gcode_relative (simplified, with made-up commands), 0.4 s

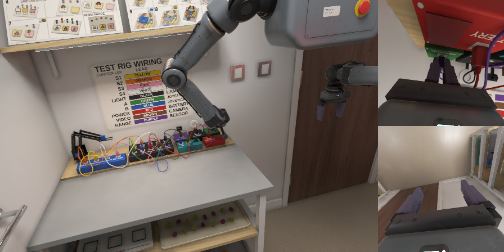R 175 -260 960, 0 0 -100, 0 100 0, 94. L 452 250 873, 79 2 -62, -3 100 0, 15. Base. Camera -687 553 1431, 90 -13 -41, -19 -98 -10

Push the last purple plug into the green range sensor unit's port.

T2 G91 G1 X-0.1 Y0.0 Z-6.7 A0.0 B0.0 C0.0 S0.0
